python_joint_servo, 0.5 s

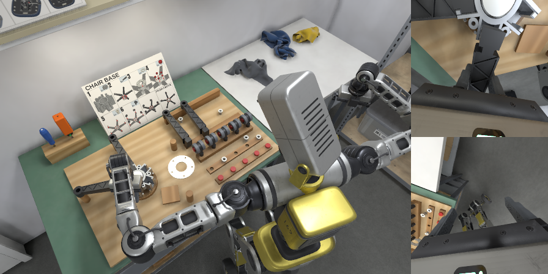R joints 126 89 -101 122 -75 111 -110, 300 -380 258, 0 0 -100, -57 -82 0, 110. L joints 91 102 -94 102 85 -100 -19, 255 553 130, -21 7 -98, -31 -95 0, 35. Torso joints 374. Base. Camera -231 401 1124, 55 -18 -81, -31 -95 -1
right.servo_j([2.206, 1.557, -1.765, 2.129, -1.317, 1.936, -1.911])
right.gripper.move(0.110)
left.servo_j([1.592, 1.774, -1.633, 1.773, 1.487, -1.738, -0.324])
left.gripper.move(0.035)
torso.move(0.374)
base.move(0.000, 0.000, 0.000)

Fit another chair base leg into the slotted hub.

left.servo_j([1.554, 1.769, -1.678, 1.767, 1.479, -1.657, -0.318])
left.gripper.move(0.000)
